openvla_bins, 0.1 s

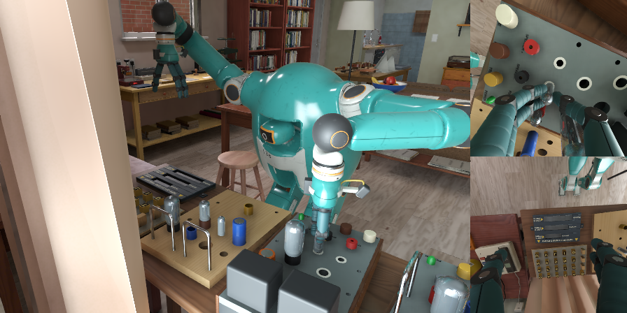R -220 -218 1114, -1 93 36, 75 24 -61, 126, tips 0 -75 146, 12 74 147, -12 74 147. L 182 167 723, 2 90 44, -23 43 -87, 6, tips 0 13 144, 12 -10 146, -12 -11 146. Base. Camera 520, 1 -93 -36

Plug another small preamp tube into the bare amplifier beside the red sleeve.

128 128 128 128 128 128 255 128 128 128 128 128 128 128 128 128 128 130 129 128 128 128 0 128 128 128 128 128 128 128 128 128 128 128 128
